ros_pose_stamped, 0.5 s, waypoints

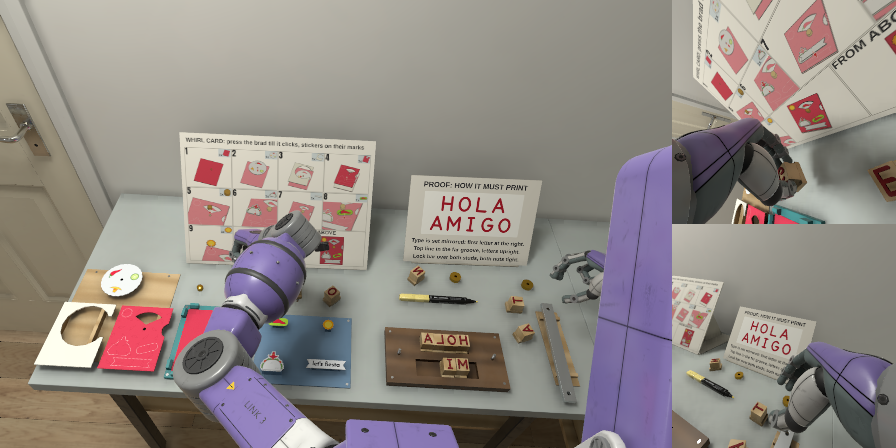R 544 -211 130, 6 49 -87, 98 14 14, 36, tips 15 21 125, 24 72 125, 6 72 125, -10 41 66. L 577 442 70, -24 37 -90, -83 -56 -1, 21, tips 15 -29 124, 24 -64 125, 7 -65 125, -10 -40 59. Base. Camera -17 260 894, 67 -1 -74, 4 -100 5
right_pose: {position: {x: 0.5437, y: -0.2105, z: 0.1299}, orientation: {x: -0.622, y: -0.741, z: -0.211, w: 0.139}}
right_gripper: {position: 0.0363}
right_thumb: {thumb_x: 0.0153, thumb_y: 0.0209, thumb_z: 0.1246}
right_index: {index_x: 0.0237, index_y: 0.0724, index_z: 0.1252}
right_middle: {middle_x: 0.0062, middle_y: 0.0720, middle_z: 0.1253}
right_ring: {ring_x: -0.0100, ring_y: 0.0408, ring_z: 0.0657}
left_pose: {position: {x: 0.5774, y: 0.4425, z: 0.0701}, orientation: {x: -0.859, y: 0.459, z: 0.198, w: 0.109}}
left_gripper: {position: 0.0207}
left_thumb: {thumb_x: 0.0148, thumb_y: -0.0287, thumb_z: 0.1237}
left_index: {index_x: 0.0236, index_y: -0.0640, index_z: 0.1250}
left_middle: {middle_x: 0.0066, middle_y: -0.0647, middle_z: 0.1246}
left_ring: {ring_x: -0.0097, ring_y: -0.0403, ring_z: 0.0595}
base: {forward: 0.0000, left: 0.0000, turn_left: 0.000}

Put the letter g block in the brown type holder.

right_pose: {position: {x: 0.5438, y: -0.2105, z: 0.1302}, orientation: {x: -0.622, y: -0.741, z: -0.211, w: 0.139}}
right_gripper: {position: 0.0364}
right_thumb: {thumb_x: 0.0154, thumb_y: 0.0202, thumb_z: 0.1246}
right_middle: {middle_x: 0.0062, middle_y: 0.0719, middle_z: 0.1252}
right_ring: {ring_x: -0.0100, ring_y: 0.0408, ring_z: 0.0658}
left_pose: {position: {x: 0.5392, y: 0.3578, z: 0.0728}, orientation: {x: -0.612, y: 0.758, z: 0.140, w: 0.177}}
left_gripper: {position: 0.0062}
left_thumb: {thumb_x: 0.0158, thumb_y: -0.0430, thumb_z: 0.1200}
left_index: {index_x: 0.0227, index_y: -0.0555, index_z: 0.1232}
left_middle: {middle_x: 0.0060, middle_y: -0.0583, middle_z: 0.1227}
left_ring: {ring_x: -0.0098, ring_y: -0.0421, ring_z: 0.0562}
